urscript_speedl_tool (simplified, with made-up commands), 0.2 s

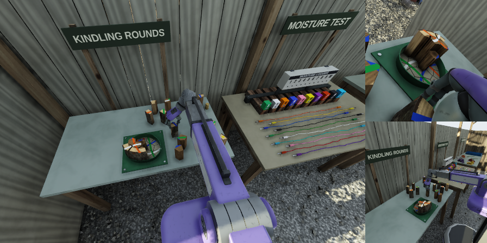R -61 755 601, 0 100 0, -91 0 -41, 36, tips 14 20 122, 25 72 123, 6 69 123, -8 29 70, -16 30 61. Base. Head -12 50. Camera 874, 0 77 64, 100 0 0

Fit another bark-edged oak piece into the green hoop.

speedl(in_tool([0.001, 0.000, -0.005, 0.00, 0.00, 0.00]), a=5)
rq_move(197)
set_thumb([0.004, 0.005, -0.004])
set_index([0.000, 0.000, 0.000])
set_middle([0.000, 0.000, 0.000])
set_ring([0.000, -0.004, -0.014])
set_little([0.000, 0.000, 0.000])
set_base([0.000, 0.000, 0.00])
set_head([0.00, 0.00])
